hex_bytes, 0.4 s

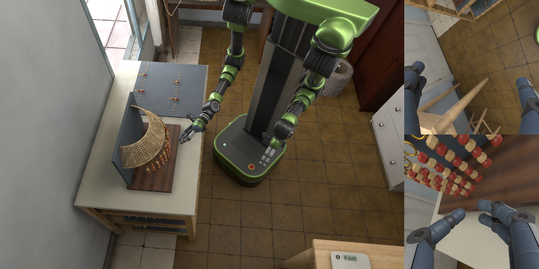R -100 1254 697, -71 48 -51, -12 64 76, 17, tips 0 -18 145, 12 17 147, -12 17 146. L 351 1316 624, -31 85 -43, 51 53 68, 126, tips 0 75 145, 12 -74 147, -12 -74 146. Base. Camera 1340, 0 86 51, 100 0 0

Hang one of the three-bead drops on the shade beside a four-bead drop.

800802801805800806DD28008008008008008008008008007FF8008008008008000008008008008008008008008008006A56E1804
